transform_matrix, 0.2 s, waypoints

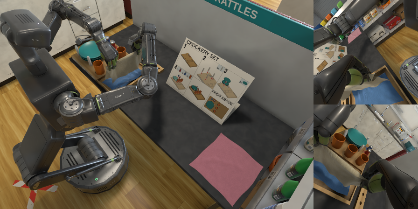R 520 16 975, 6 0 -100, -6 100 0, 0, tips 15 35 125, 25 50 126, 6 49 126, -10 43 56, -22 41 51. L 334 8 976, -1 0 -100, -7 100 0, 0, tips 14 -39 126, 25 -52 126, 6 -52 127, -10 -43 56, -22 -42 51. Base. Camera 18 -760 1753, 37 44 -82, 76 -65 0
right matrix: -0.996 -0.060 0.061 0.520 -0.060 0.998 0.002 0.016 -0.061 -0.001 -0.998 0.975; gripper: 0.000; thumb: 0.015 0.035 0.125; index: 0.025 0.050 0.126; middle: 0.006 0.049 0.126; ring: -0.010 0.043 0.056; little: -0.022 0.041 0.051
left matrix: -0.997 -0.072 -0.005 0.334 -0.072 0.997 0.001 0.008 0.005 0.001 -1.000 0.976; gripper: 0.000; thumb: 0.014 -0.039 0.126; index: 0.025 -0.052 0.126; middle: 0.006 -0.052 0.127; ring: -0.010 -0.043 0.056; little: -0.022 -0.042 0.051
base: 0.000 0.000 0.000

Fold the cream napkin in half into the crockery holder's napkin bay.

right matrix: -0.996 -0.060 0.062 0.521 -0.060 0.998 0.002 0.016 -0.062 -0.002 -0.998 0.975; thumb: 0.016 0.050 0.121; index: 0.022 0.043 0.123; middle: 0.006 0.042 0.123; little: -0.021 0.041 0.051
left matrix: -0.997 -0.072 -0.005 0.332 -0.072 0.997 0.001 0.008 0.005 0.001 -1.000 0.977; thumb: 0.016 -0.056 0.121; index: 0.022 -0.043 0.123; middle: 0.005 -0.045 0.123; ring: -0.011 -0.043 0.056
